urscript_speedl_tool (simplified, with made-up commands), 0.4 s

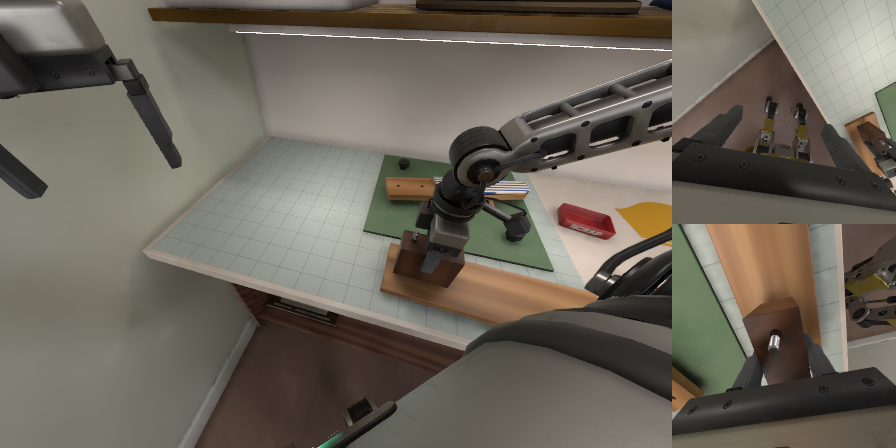R 181 357 259, 0 100 0, -32 0 -95, 50. L -235 125 199, 0 100 0, 90 0 43, 110. Base. Camera 439, 0 72 69, 100 0 0

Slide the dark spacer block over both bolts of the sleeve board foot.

right: speedl(in_tool([0.000, 0.000, 0.017, 0.00, 0.00, 0.00]), a=5)
right: rq_move(169)
left: speedl(in_tool([0.000, 0.000, 0.000, 0.00, 0.00, 0.00]), a=5)
left: rq_move(0)
set_base([0.000, 0.000, 0.000])
